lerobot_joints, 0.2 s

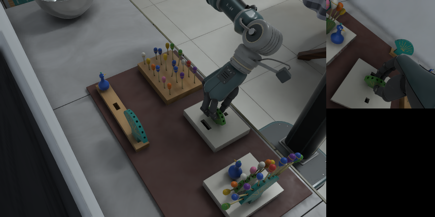R joints 75 38 -84 118 40 -85 81, 526 -37 948, 3 1 -100, 100 -3 3, 13, tips 15 32 124, 24 60 126, 7 61 125, -10 43 56, -22 41 51. Torso joints 700. Base. Camera 905 301 1585, -32 -52 -79, -85 53 0
{"j1.pos": 75.2, "j2.pos": 38.1, "j3.pos": -84.1, "j4.pos": 117.7, "j5.pos": 39.9, "j6.pos": -85.5, "j7.pos": 81.3, "grip.pos": 14, "thumb_x.pos": 14.9, "thumb_y.pos": 32.1, "thumb_z.pos": 124.3, "index_x.pos": 23.8, "index_y.pos": 60.3, "index_z.pos": 125.5, "middle_x.pos": 7.1, "middle_y.pos": 60.7, "middle_z.pos": 125.2, "ring_x.pos": -9.7, "ring_y.pos": 43.0, "ring_z.pos": 55.6, "little_x.pos": -21.9, "little_y.pos": 41.5, "little_z.pos": 50.7, "t1.pos": 699.7, "forward.pos": 0.0, "left.pos": 0.0, "turn_left.pos": 0.0}

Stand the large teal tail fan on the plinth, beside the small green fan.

{"j1.pos": 76.2, "j2.pos": 38.0, "j3.pos": -83.2, "j4.pos": 118.0, "j5.pos": 41.3, "j6.pos": -86.5, "j7.pos": 80.7, "grip.pos": 16, "thumb_x.pos": 15.2, "thumb_y.pos": 32.4, "thumb_z.pos": 124.3, "index_x.pos": 23.9, "index_y.pos": 61.7, "index_z.pos": 125.5, "middle_x.pos": 7.1, "middle_y.pos": 61.1, "middle_z.pos": 125.2, "ring_x.pos": -9.7, "ring_y.pos": 41.0, "ring_z.pos": 59.6, "little_x.pos": -21.9, "little_y.pos": 40.5, "little_z.pos": 54.7, "t1.pos": 699.8, "forward.pos": 0.0, "left.pos": -0.1, "turn_left.pos": 0.0}
